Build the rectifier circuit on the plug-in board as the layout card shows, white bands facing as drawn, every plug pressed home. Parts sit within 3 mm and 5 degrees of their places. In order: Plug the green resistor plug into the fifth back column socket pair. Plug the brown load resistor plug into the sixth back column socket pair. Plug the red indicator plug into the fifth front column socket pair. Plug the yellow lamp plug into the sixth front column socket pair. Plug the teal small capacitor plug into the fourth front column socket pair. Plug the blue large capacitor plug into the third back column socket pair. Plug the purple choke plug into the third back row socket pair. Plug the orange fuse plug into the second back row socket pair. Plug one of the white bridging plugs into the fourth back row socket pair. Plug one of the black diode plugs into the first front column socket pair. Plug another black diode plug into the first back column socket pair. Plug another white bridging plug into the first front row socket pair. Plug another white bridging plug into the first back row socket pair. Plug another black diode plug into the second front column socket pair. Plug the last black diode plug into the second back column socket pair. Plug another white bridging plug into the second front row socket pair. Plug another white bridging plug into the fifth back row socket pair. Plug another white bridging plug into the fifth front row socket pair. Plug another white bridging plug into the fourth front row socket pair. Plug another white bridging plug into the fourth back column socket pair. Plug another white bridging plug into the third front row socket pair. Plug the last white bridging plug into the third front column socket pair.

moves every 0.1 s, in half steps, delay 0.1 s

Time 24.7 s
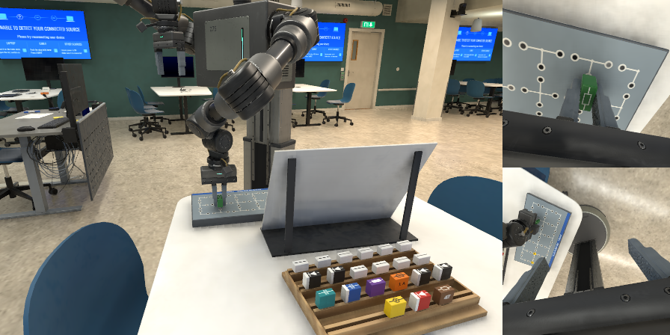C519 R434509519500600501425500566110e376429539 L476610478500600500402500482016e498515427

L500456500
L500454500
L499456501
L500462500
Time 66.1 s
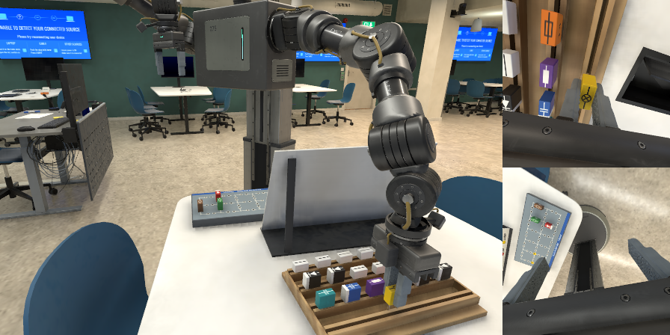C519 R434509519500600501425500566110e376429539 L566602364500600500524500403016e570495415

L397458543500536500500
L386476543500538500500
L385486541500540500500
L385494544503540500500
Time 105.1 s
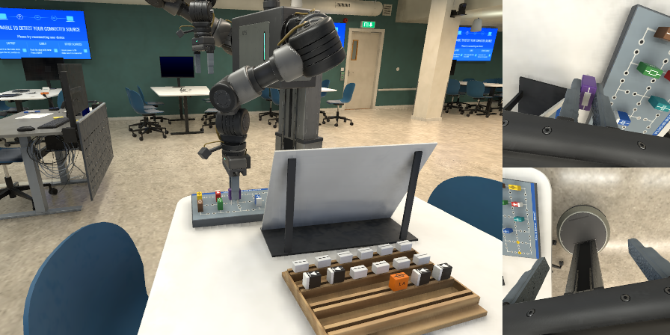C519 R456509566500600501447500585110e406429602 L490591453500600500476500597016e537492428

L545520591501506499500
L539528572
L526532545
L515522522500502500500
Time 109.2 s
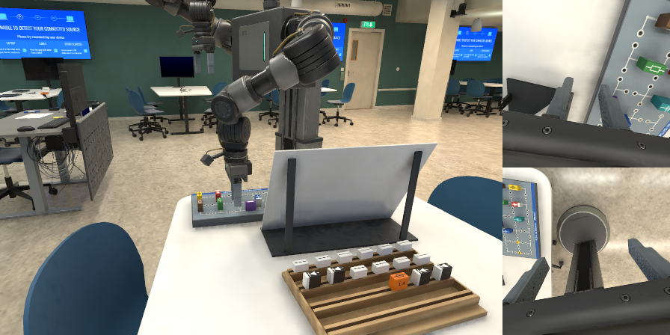C519 R456509566500600500447500585110e406429602 L490597452501600500479500598036e535495428

L487494384501498499500
L500496385501500499500
L509498387501500499500
L527500389501498499500
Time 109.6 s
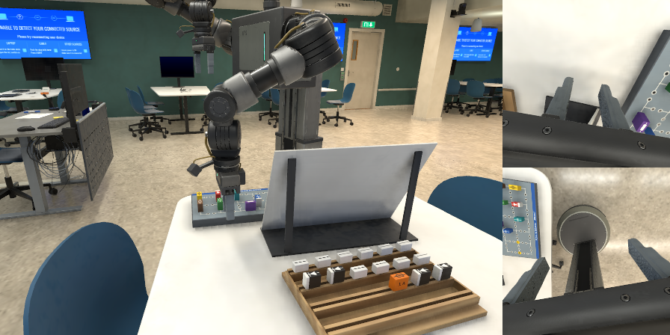C519 R456509566500600500447500585110e406429602 L486596429502600502478499598036e536492428

L539500390501498499500
L555500397501498499500
L566500406
L578500417501498501500
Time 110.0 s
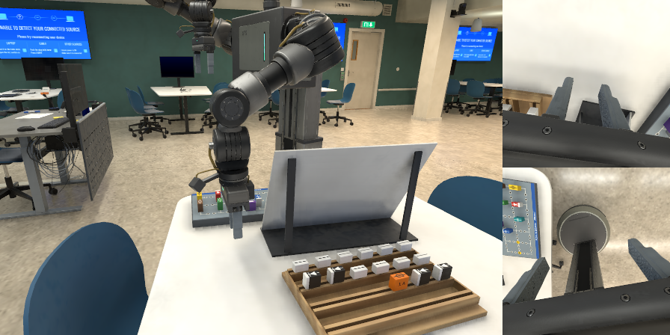C519 R456509566500600500447500585110e406429602 L494596407503600504477497597036e537492428

L586500425
L597498432500498500500
L600498443
L605498452
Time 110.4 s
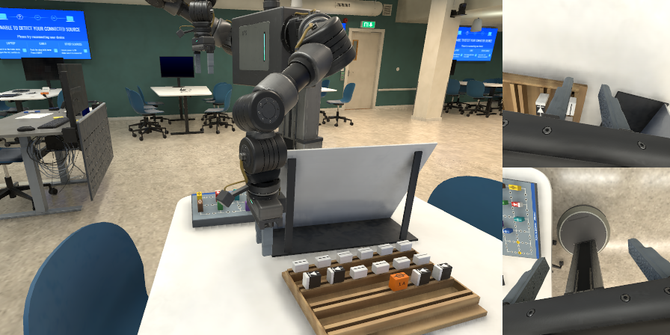C519 R456509566500600500447500585110e406429602 L510596391503600505476496597036e543492427

L610500459499498501500
L611500469
L617500474497498500500
L614500480497498500500
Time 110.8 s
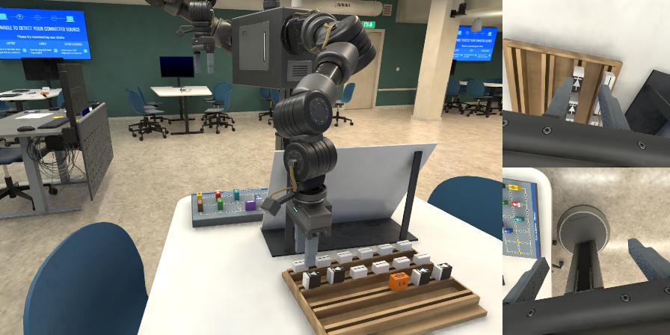C519 R456509566500600500447500585110e406429602 L532596383502600505475496597036e554492426

L616502484496498501500
L617504491497498503500
L615506497497498503500
L609510502496498501500
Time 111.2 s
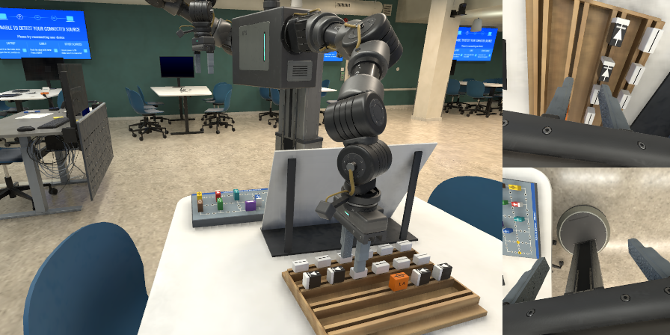C519 R456509566500600500447500585110e406429602 L555596379501600503474498597036e569491428

L599514504496498501500
L575520506
L551524505499498501500
L524520504
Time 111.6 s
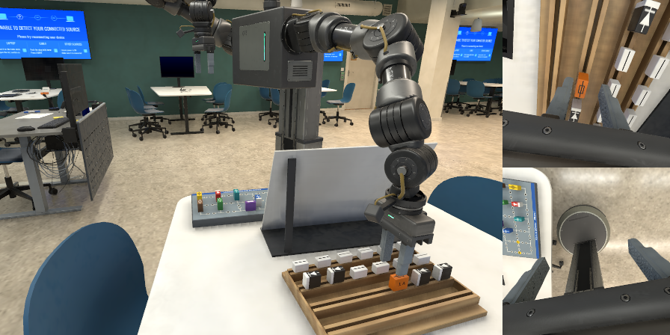C519 R456509566500600500447500585110e406429602 L575599380500600500473500596036e580491430

L510508501
hold
hold
hold
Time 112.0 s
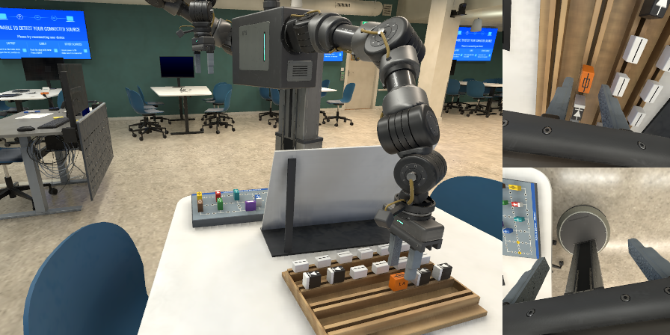C519 R456509566500600500447500585110e406429602 L578601380500600500472500596036e581492431

hold
L499520499
L497540497499502499500
L499548499
L500540500
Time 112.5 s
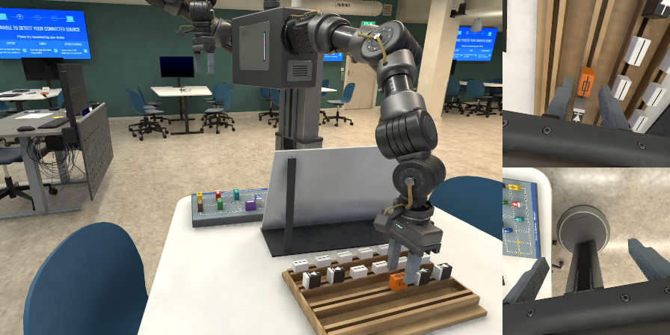C519 R456509566500600500447500585110e406429602 L578605380500600500473500596036e578495431

L500524500
L500510500
hold
L500498500500500500464
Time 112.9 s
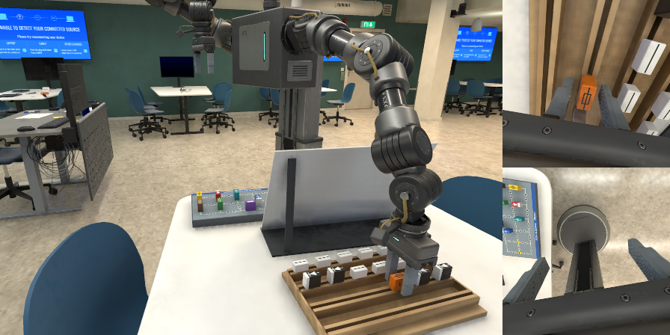C519 R456509566500600500447500585110e406429602 L578611380500600500473500596036e576500431

hold
L500500500
hold
hold
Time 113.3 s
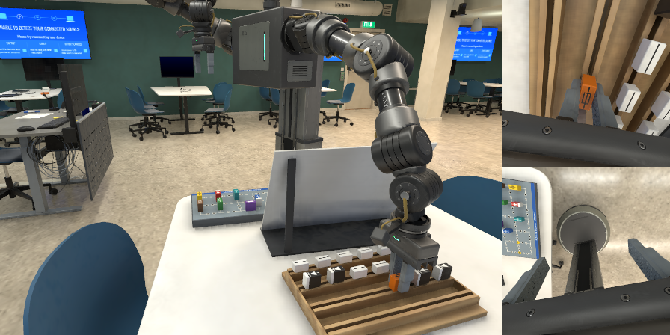C519 R456509566500600500447500585110e406429602 L578611380500600500473500596016e575500431

hold
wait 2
L499472501
L494444500
L470422496501496499500
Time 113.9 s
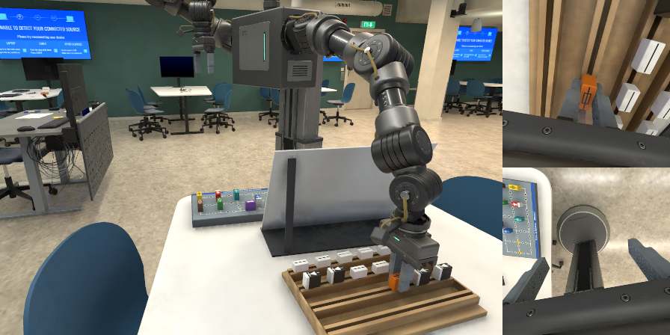C519 R456509566500600501447500585110e406429602 L578609380500600500473500596016e576499431

L439424497503494497500e491448489
L408438497501492496500
L391458498501492496500
L383476503503494494500
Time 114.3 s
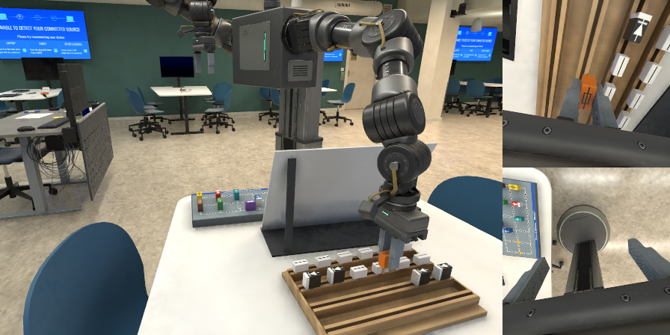C519 R456509566500600500447500585110e406429602 L568595379502600500470501595016e577488429

L383484506501494496500
L381486513501494496500
L384490519
L383492526500498497500
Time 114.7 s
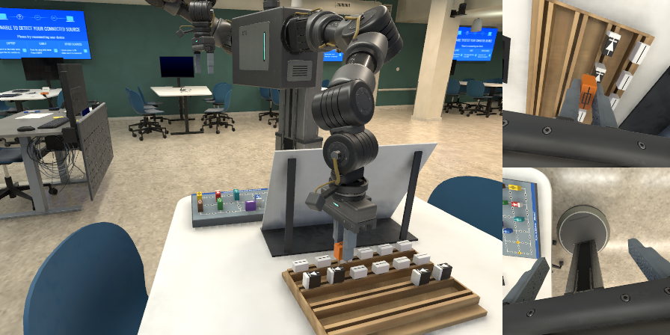C519 R456509566500600501447500585110e406429602 L544591381505600501465501594016e564487426

L385492530500500497500
L389492537
L390492541500502500500
L395494551499504499500
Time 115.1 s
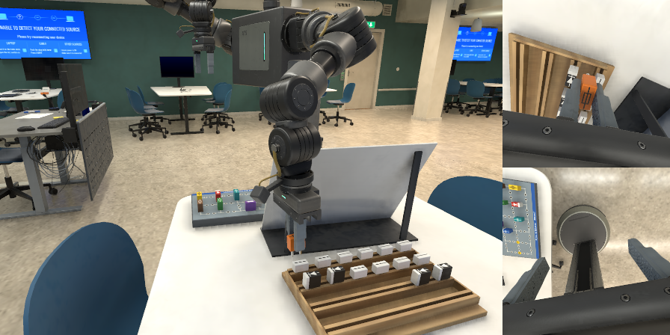C519 R456509566500600501447500585110e406429602 L521589386506600501465501594016e551488426

L398492560499506499500
L406492571500506500500
L414490578499508501500
L425492589499508501500
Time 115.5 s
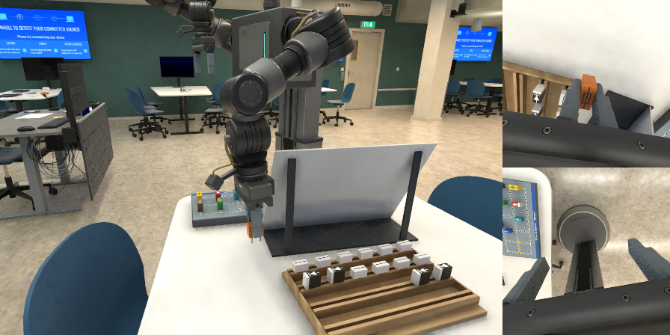C519 R456509566500600501447500585110e406429602 L499588400507600500468502595016e539487427

L436492597500510503500e480492503
L455494607500510503500e490492502
L471494614499512504500e500496500
L492498618499510504500e507500498
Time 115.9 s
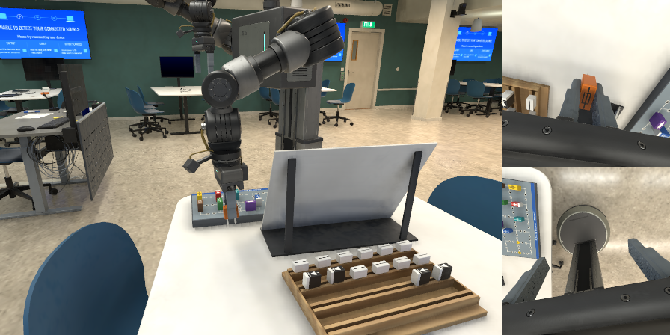C519 R456509566500600501447500585110e406429602 L488587417506600499474503597016e536486427

L509500617500510503500e506506500
L526504614503508503500
L537508611503506503500
L550514607503504503500
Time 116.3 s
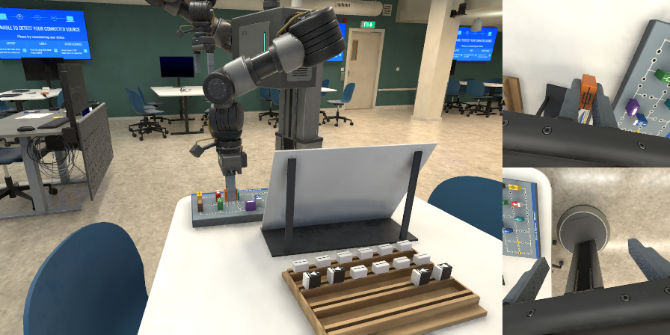C519 R456509566500600500447500585110e406429602 L489586440503600497481503598016e537487427

L558516601
L568520597501502501500
L572524589501500501500e513530504
L575530581e513534504
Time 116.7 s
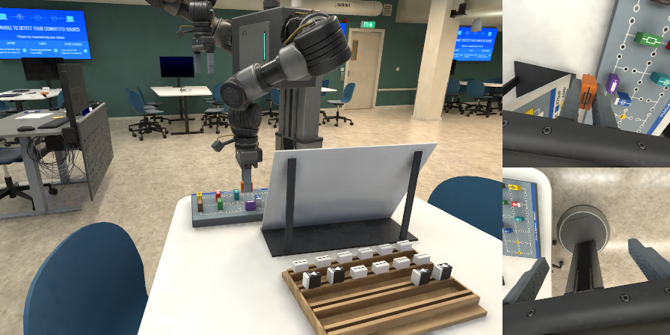C519 R456509566500600501447500585110e406429602 L500590460501600498483502598016e540492427

L572532570503498500500e516538507
L560532553503498500500e518536507
L544530537e517530505
L524520518501498501500e513516504
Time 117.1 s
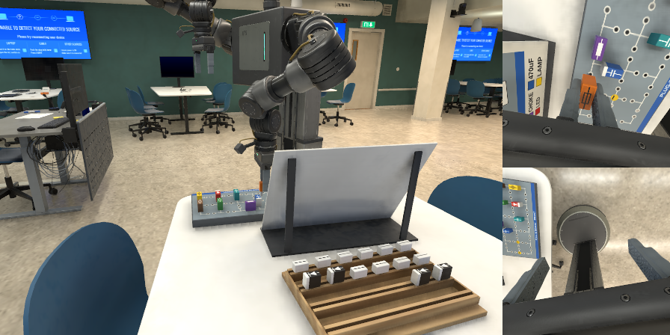C519 R456509566500600500447500585110e406429602 L514596474501600499482501598016e543499428

hold
hold
hold
L500518500
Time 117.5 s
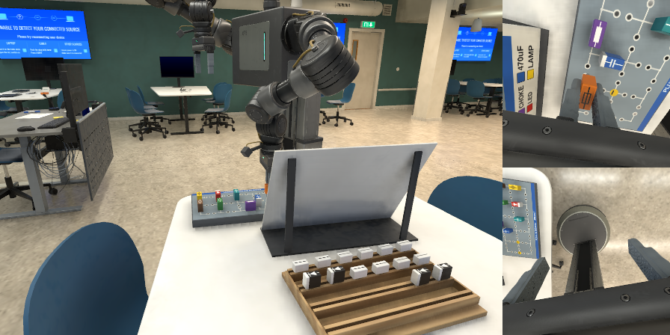C519 R456509566500600500447500585110e406429602 L517598477500600500481500598016e545501429

L500536500
L500550500
L499552499
L500546500
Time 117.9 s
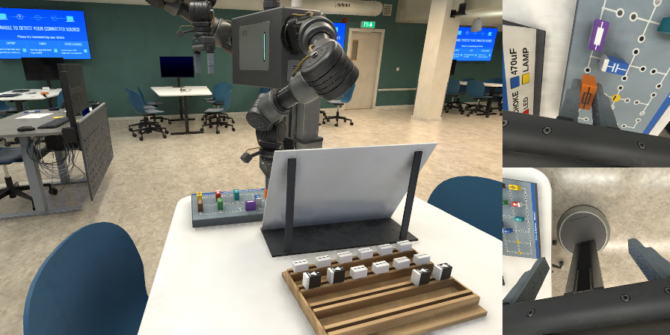C519 R456509566500600500447500585110e406429602 L517604477500600500481500598016e545505430

L499536501
L500528500
L500520500
L500516500
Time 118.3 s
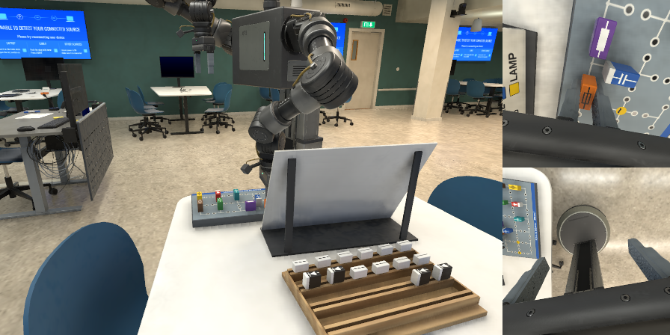C519 R456509566500600500447500585110e406429602 L517612477500600500481500598016e546510431

L500520500
hold
L500518500
L500506500
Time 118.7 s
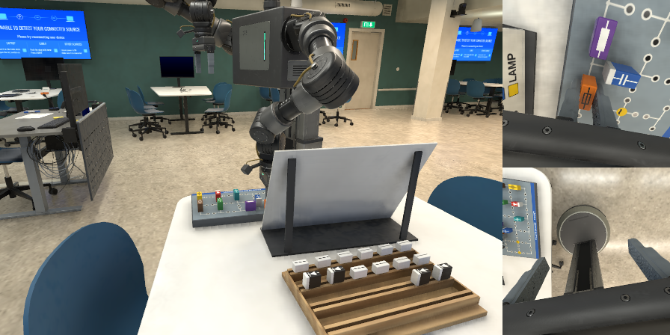C519 R456509567500600500447500585110e406429602 L517612477500600500481500598017e547510431

L500496500
L500494500
hold
hold
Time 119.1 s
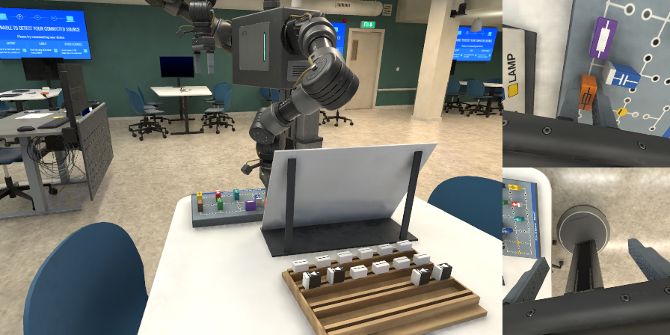C519 R456509566500600501447500585110e406429602 L517612477500600500481500598016e546510431

hold
hold
L500494500500500500520
hold
hold
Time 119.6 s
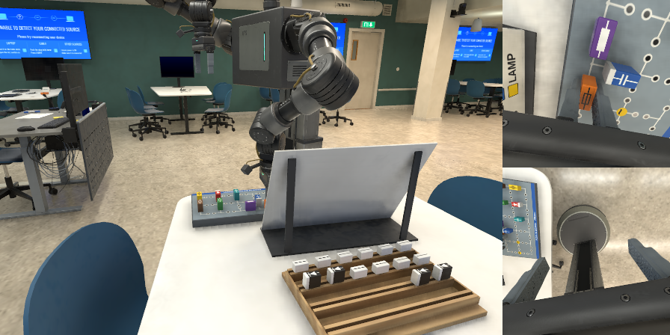C519 R456509566500600501447500585110e406429602 L517612477500600500481500598016e546510431

hold
hold
hold
L499486499
L494460497501498499500
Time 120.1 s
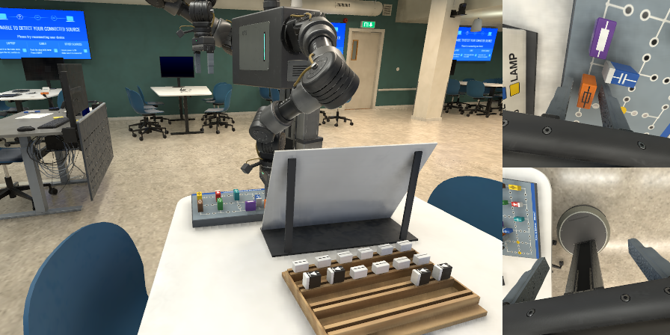C519 R456509566500600500447500585110e406429602 L517611477500600500481500598036e547509431

L474438486500498497500
L446434467e459448488
L423442445499500496500e453444488
L414452428e460448492
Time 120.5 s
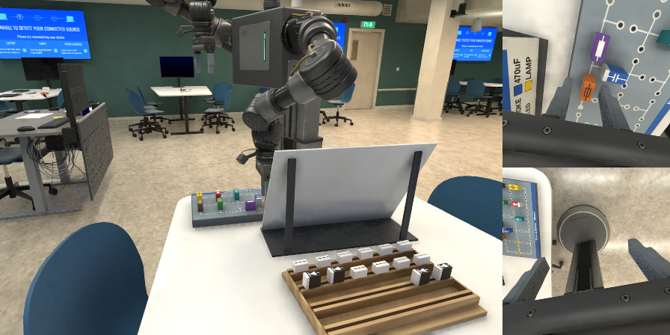C519 R456509566500600500447500585110e406429602 L512602474501600500480500598036e543503429

L419464416501500496500e472458495
L428474408
L436480399500502497500
L446484395
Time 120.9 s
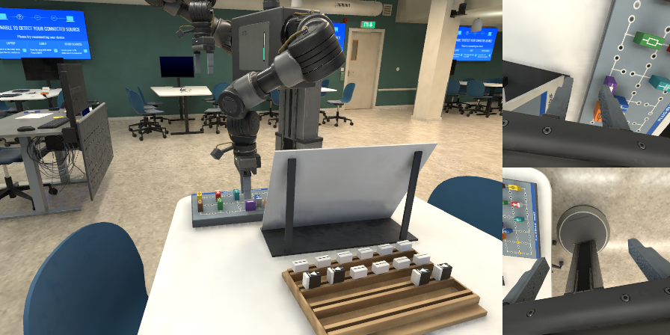C519 R456509566500600501447500585110e406429602 L496594458503600501480500598036e537494428

L457486389501502499500
L470490385
L487494381501500501500
L502500383
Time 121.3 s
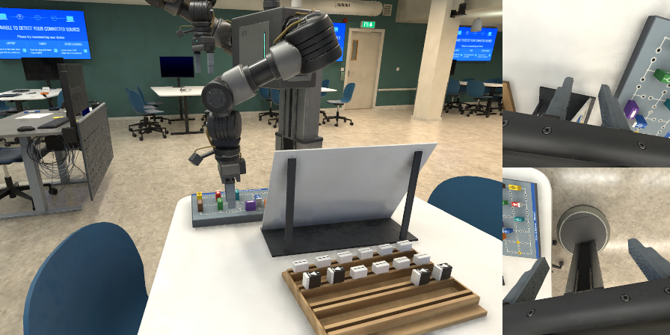C519 R456509566500600500447500585110e406429602 L487591436504600502481499598036e535490428

L521502381501500501500
L535504386501500501500
L551504393500498503500e515496496
L565508401500498503500e524496498
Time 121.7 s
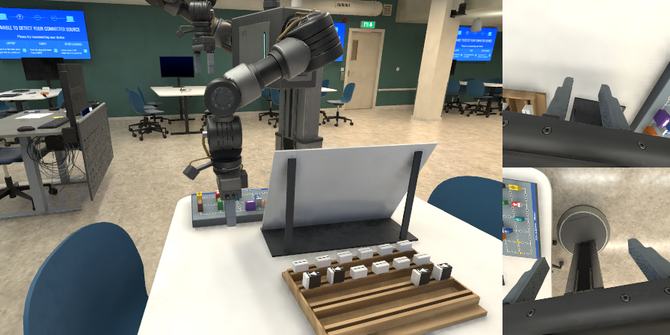C519 R456509566500600500447500585110e406429602 L490591412504600503481497598036e536490427

L581508411500498503500
L594508424
L604508436499498501500
L610508450499496501500
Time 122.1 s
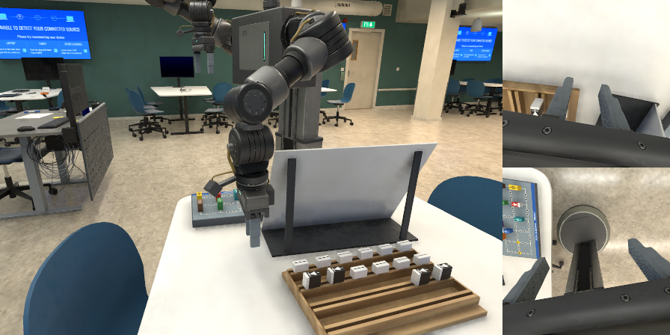C519 R456509566500600500447500585110e406429602 L504593394502600504480496598036e541490427

L614510463499496501500
L617510474499496501500
L620510485497496503500
L620510497496494501500
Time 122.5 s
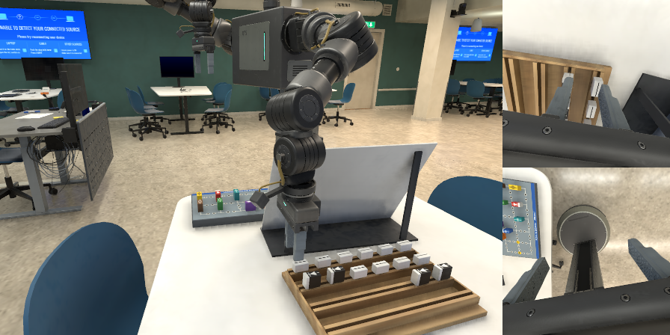C519 R456509566500600500447500585110e406429602 L527595386501600504478497597036e555490426

L618512508
L612516517497496500500
L592518520497496500500
L568524519497496500500
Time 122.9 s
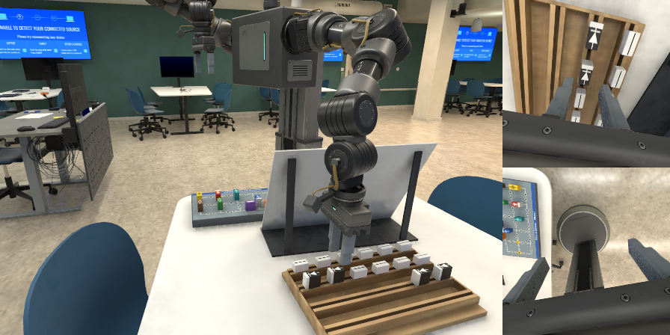C519 R456509566500600500447500585110e406429602 L553598387500600501475499597036e577488429

L541522515497496500500
hold
hold
hold
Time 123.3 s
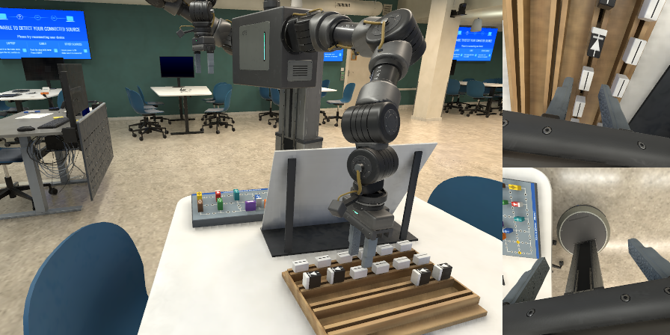C519 R456509566500600500447500585110e406429602 L560601390500600500473500596036e581488430

hold
L503520500501500499500
L504540501
L503550503
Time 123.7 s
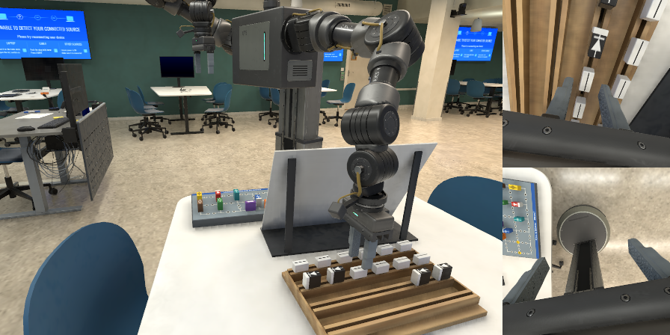C519 R456509566500600500447500585110e406429602 L560603389501600500473500596036e580489430

L501544501
L499526501
hold
hold
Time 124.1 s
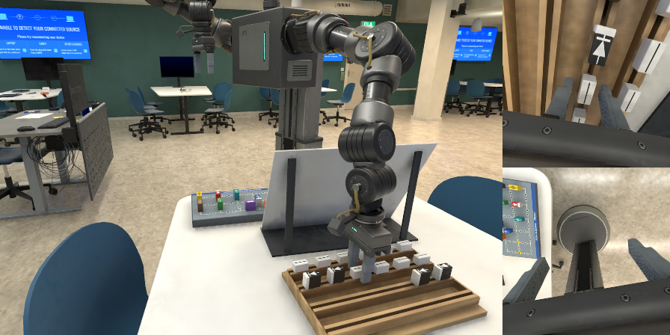C519 R456509566500600500447500585110e406429602 L560611390501600500473500596036e575495430

L500498500501500501464
hold
L500500500500500500500
hold
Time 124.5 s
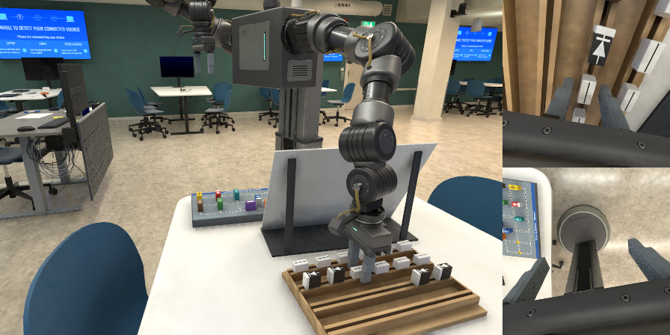C519 R456509566500600500447500585110e406429602 L560611390500600501473499596036e575495430

hold
hold
L500500500
hold
hold
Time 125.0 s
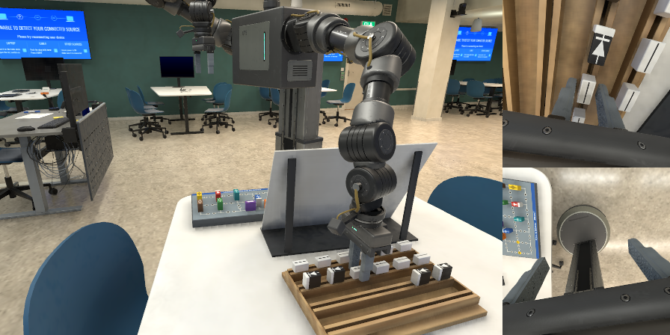C519 R456509566500600500447500585110e406429602 L560611390500600500472500596021e575495430

hold
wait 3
L500472500
L496444499
L474418495
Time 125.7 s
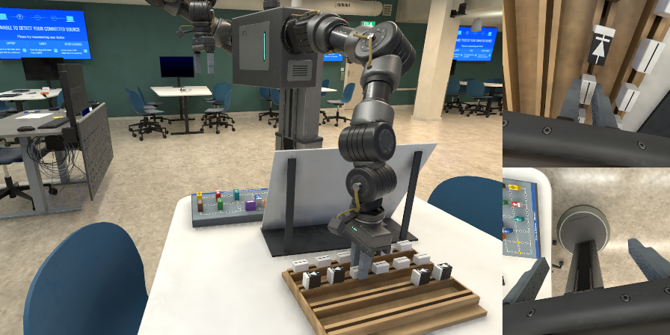C519 R456509566500600501447500585110e406429602 L560608389500600500472500596016e578491430

L449416492501498499500
L418434487504494499500
L397462486504492499500e426494479
L381486488503494497500
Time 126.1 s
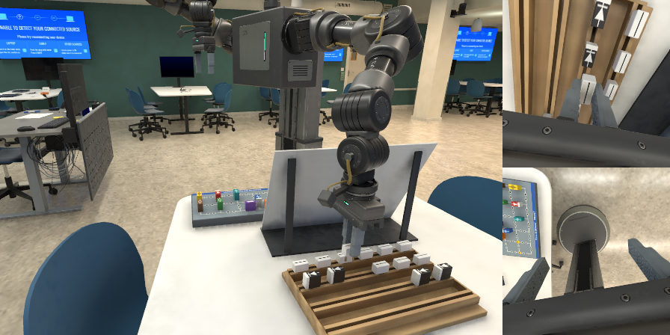C519 R456509566500600500447500585110e406429602 L549593388500600502470499595016e573487428

L380496492501494496500
L380500503
L384500513
L387498524
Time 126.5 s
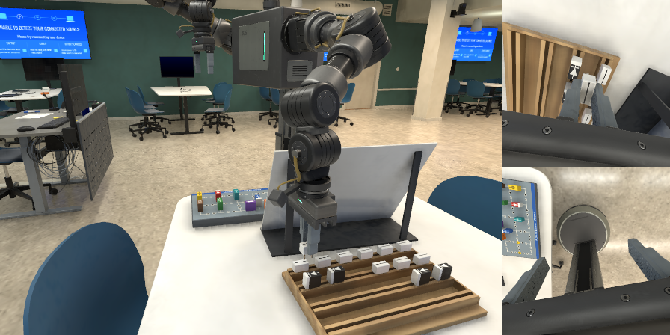C519 R456509566500600501447500585110e406429602 L525592387502600503467498594016e554489426

L390498539
L399496555499502501500
L406494571499504501500
L421490585499506501500
